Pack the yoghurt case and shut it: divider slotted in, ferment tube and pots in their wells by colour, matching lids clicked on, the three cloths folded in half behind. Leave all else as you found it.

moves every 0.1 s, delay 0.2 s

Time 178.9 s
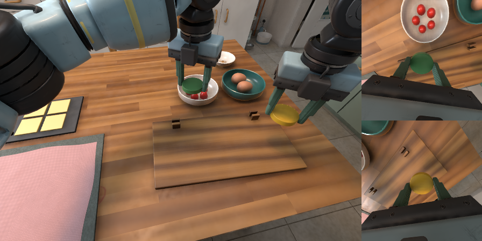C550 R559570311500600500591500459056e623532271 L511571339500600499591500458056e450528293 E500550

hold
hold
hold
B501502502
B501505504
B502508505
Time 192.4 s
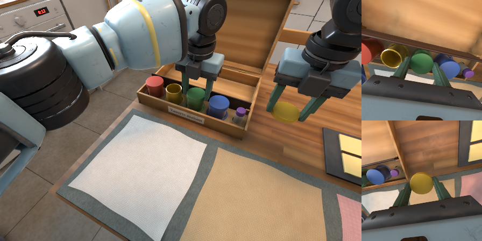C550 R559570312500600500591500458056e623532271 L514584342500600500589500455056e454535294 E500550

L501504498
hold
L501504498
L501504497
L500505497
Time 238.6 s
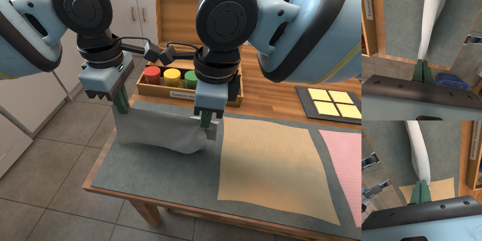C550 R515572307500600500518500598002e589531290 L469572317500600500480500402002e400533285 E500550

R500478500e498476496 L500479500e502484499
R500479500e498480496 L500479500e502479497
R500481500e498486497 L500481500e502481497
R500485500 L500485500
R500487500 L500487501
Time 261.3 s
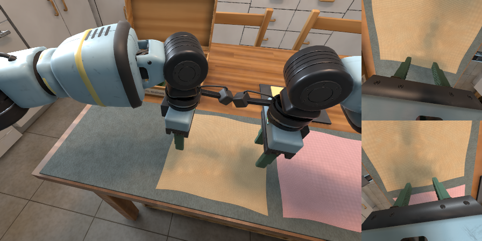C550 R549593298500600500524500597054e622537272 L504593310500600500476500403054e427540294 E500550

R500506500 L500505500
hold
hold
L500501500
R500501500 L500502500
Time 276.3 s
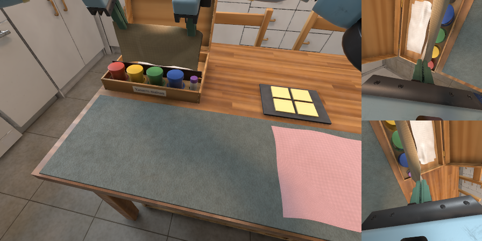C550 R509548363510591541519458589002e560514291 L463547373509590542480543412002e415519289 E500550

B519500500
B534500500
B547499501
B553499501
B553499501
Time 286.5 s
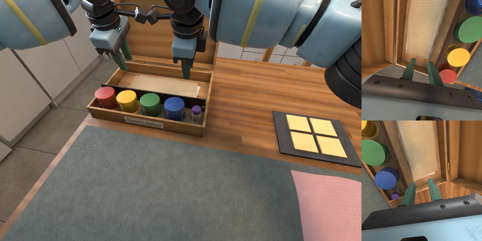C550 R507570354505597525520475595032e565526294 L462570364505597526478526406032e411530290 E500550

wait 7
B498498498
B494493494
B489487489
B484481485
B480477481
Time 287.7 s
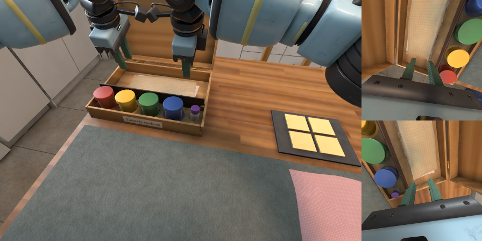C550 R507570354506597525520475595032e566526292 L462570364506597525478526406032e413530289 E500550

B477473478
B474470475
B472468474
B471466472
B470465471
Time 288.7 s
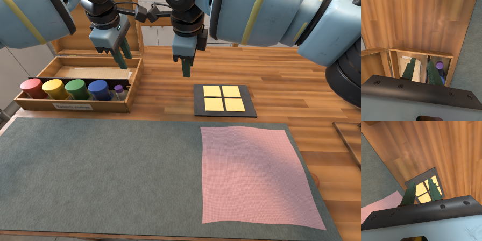C550 R507570354505597525520475595032e567526292 L462570364505597526478526406032e414530289 E500550

B482478482
B485483486
B490488490
B495493494
hold
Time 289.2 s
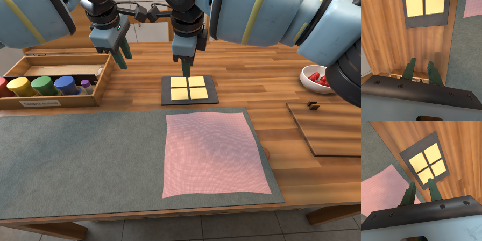C550 R507570354505597525520475595032e564526294 L461570364505597526478526406032e410530290 E500550

hold
hold
hold
hold
hold
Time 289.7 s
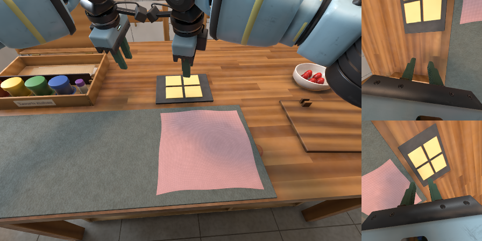C550 R507570354505597525520475595032e565526294 L462570364505597526478526406032e411530290 E500550

hold
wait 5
R506501493499499500503 L506501491499499500503
R512502485497497500506 L512502481497497500506
R519503479496496501500 L517503473496496501500
R522504475496496501503 L521504468495496501503
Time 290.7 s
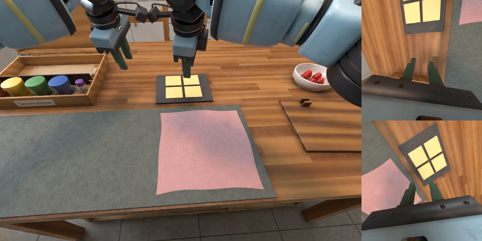C550 R509570352505597524519476595038e569526293 L463570361505597525479525406038e410530289 E500550

R524505473495496500500 L522505465495495500500
R523504472495495500503 L522505464495495500503e502499501
R523504472495495500500 L522505465494495500500e505498502
R523504472494495500503e530502492 L523504465494495500504e505499501
R523505473494495500500e530503490 L522505465494496501500
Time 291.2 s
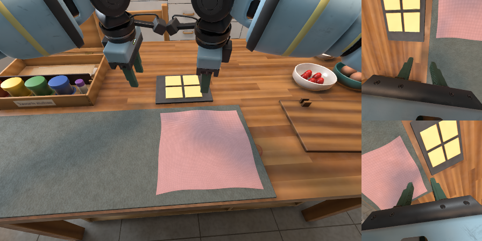C550 R520572338502599516511483598044e587529291 L474572343502599517488517402044e411530290 E500550

R523504473495495500504e529502489 L522504465495496501503
R523505473495495500500 L522504465495495500500
R523504473495496501503 L523503465494495500503
R523504473494496501500 L522505465494495500500
R523504474495495500500 L521504467495496500500
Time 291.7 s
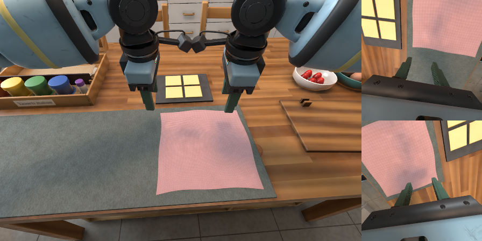C550 R533574323501600507502493600054e603531285 L487574324501600508497508400054e415531291 E500550

R518503479496496500500 L517503474496497501500
R511502487497498500500 L511502483497498501500
R505501494 L505502492498498500500
hold
hold
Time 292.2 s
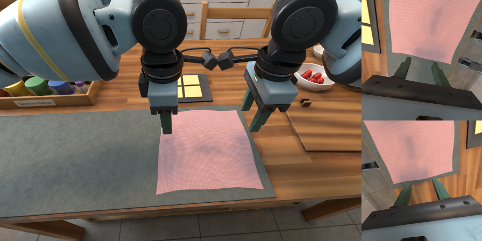C550 R542576312500600501496499600054e611533280 L495576310499600501503501400054e420532293 E500550

hold
hold
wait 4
R500507500 L500506500
R500514500 L500514500
R500521499 L500521500e498508500
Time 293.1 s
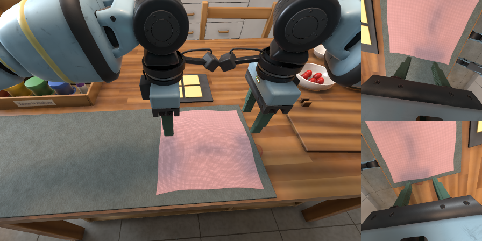C550 R542577312500600500496500600054e612533280 L495577310500600500504500400054e420533293 E500550

R500524499499499500500 L500524500e498509500
R501526500 L500526500
R500526500e502510499 L500527500
R500526500e501509499 L500525500
R500524500e501510499 L500524500
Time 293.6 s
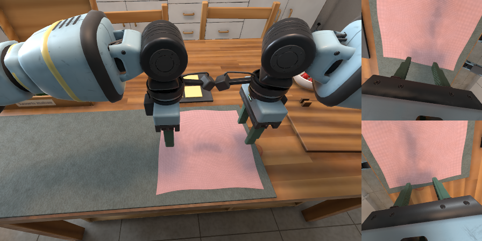C550 R543589311500600499495501600054e612538279 L495589309500600500504500400054e420537293 E500550

R500520500 L500519500
R500513500 L500513500
R500506500 L500506500
hold
hold
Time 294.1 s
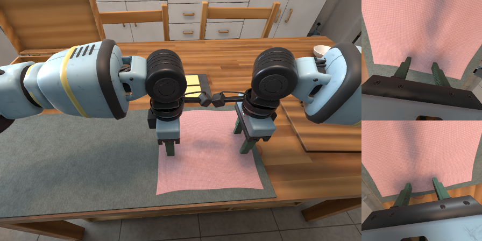C550 R542599311500600499495501600054e613543279 L496599309500600500503500400054e419544293 E500550

R500500500 L500500500
R500501500 L500501500
R500503500 L500503500
R500504500 L500503500
R500503500 L500503500
R500503500 L500503500
L500503500500501500500
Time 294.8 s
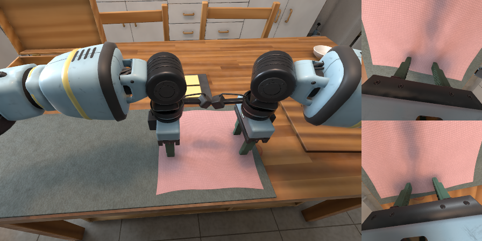C550 R543600311500600500495500600054e613544279 L496600310500600500504500400054e419544293 E500550

hold
R500504500500500500494 L500504500500500500494
R500503500
L499503501
hold
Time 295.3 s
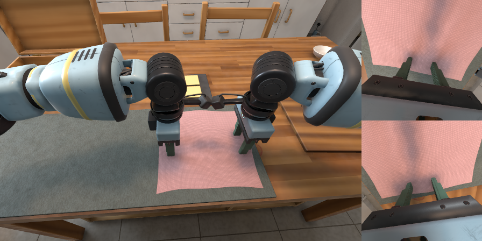C550 R542600312500600500495500600048e613544280 L496600310500600501503501400049e419544293 E500550

R500503500500500500492 L500503501500500500492
hold
R500503501500500500493 L500503500500500500493
hold
R500503500500500500493 L499503500500500500493
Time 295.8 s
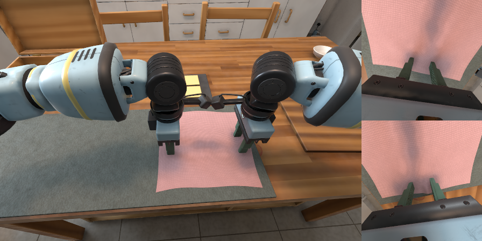C550 R542600311500600500495500600035e613544280 L496600310500600501503501400035e419544293 E500550

hold
R500503501500500500492 L500503501500500500492
hold
R501503500500500500493 L500504501500500500493
hold
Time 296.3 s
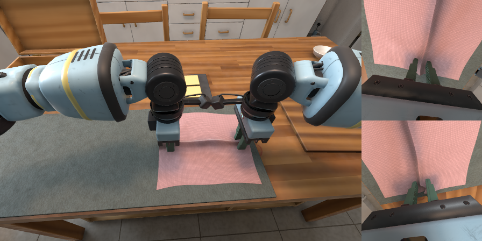C550 R542600312500600500495500600021e612544280 L496600310500600501503501400021e419544293 E500550

R500503500500500500492 L499503501499500500492
R500503500499500500492 L499503501499500500492
L500503500500500500495
hold
hold
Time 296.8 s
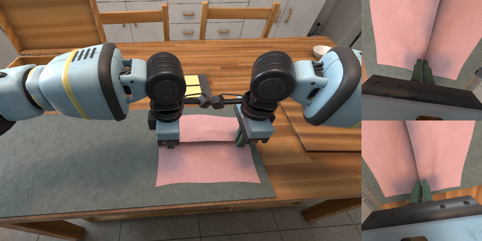C550 R542600311500600500495500600006e612544279 L496600310500600500503500400002e419544293 E500550

R501504500
hold
R501503500
L500504500
hold
hold
L500503499
R501504500
hold
hold
R501503500
L500504500
hold
hold
L499503500
R501504500
hold
hold
R501503500
L500504500
hold
hold
R501504500 L499503500
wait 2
R501503500
hold
L500504500
R501504500
hold
L499503500
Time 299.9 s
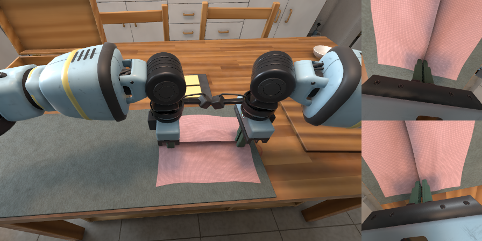C550 R542600311500600500495500600006e613544280 L496600310500600501503501400002e419545293 E500550

hold
R501503500
R501503500500500500500
L500504500
hold
hold
R501504500 L499503500
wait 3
R501503500
L500504500
hold
R501504500
L499503500
hold
hold
R501503500
L500504500
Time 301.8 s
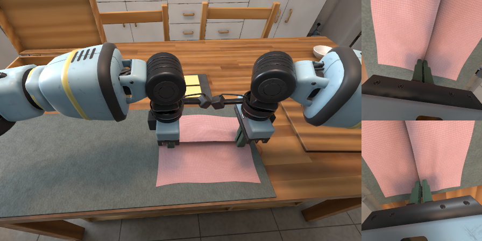C550 R542600311500600500495500600006e613544279 L496600310500600501503501400002e419545293 E500550

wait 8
R500500501
hold
hold
R500501500500500500495
R500501500500500500517
hold
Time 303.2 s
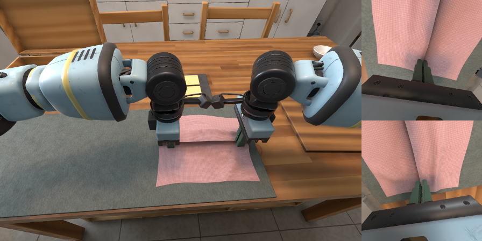C550 R542600312500600500495500600002e612544279 L496600310500600500503500400002e419545293 E500550

hold
hold
R501501500500500500517
hold
R500501500500500500520
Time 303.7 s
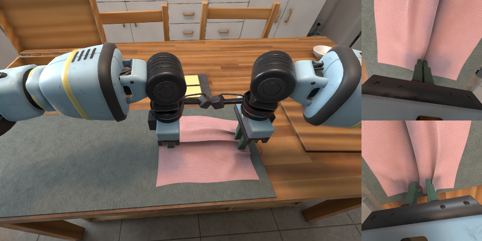C550 R542600311500600500495500600035e613544279 L496600310500600500503500400002e419545293 E500550

hold
hold
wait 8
R500499501
R500498500500500500490
R500498500500500500490
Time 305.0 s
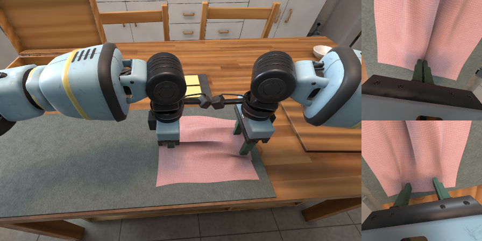C550 R542600311500600500495500600055e613544279 L496600310500600501503500400002e419545293 E500550

R500499501500500500491
R500500501
hold
hold
hold
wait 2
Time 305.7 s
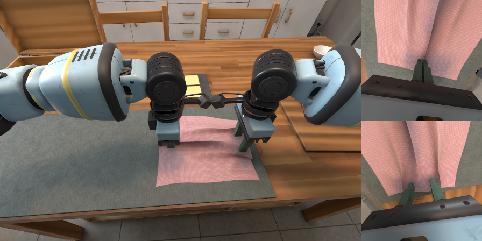C550 R542600311500600500495500600040e613544279 L496600310500600500503500400002e419545293 E500550

hold
hold
R500501500
R500502500
R500504501
R500504501
R500504500
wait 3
R500504500500500500492
hold
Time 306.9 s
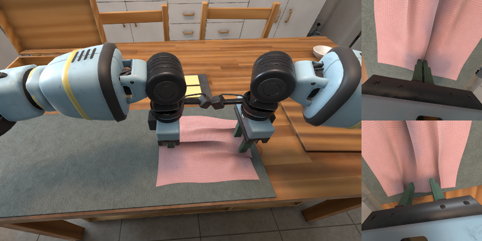C550 R542600311500600500495500600040e613544279 L496600310500600501503501400002e419545293 E500550

hold
R500503501
R500503501500500500493
hold
R500504501
